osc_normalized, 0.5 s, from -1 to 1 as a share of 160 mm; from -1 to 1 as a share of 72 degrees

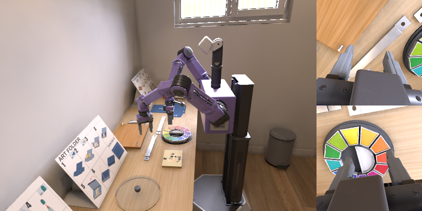R 342 -12 100, 0 1 -100, -8 -100 -1, 64. L 500 120 92, 0 -1 -100, -91 -41 0, 60. Base. Camera 281 1330 816, 10 -91 -41, -100 -8 -6

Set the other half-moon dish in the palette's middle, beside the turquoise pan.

[0.770, -0.386, 0.017, -0.001, -0.001, 0.063, -0.37, 0.000, 0.000, 0.000, 0.000, 0.000, 0.000, -0.27, 0.000, 0.000, 0.000]
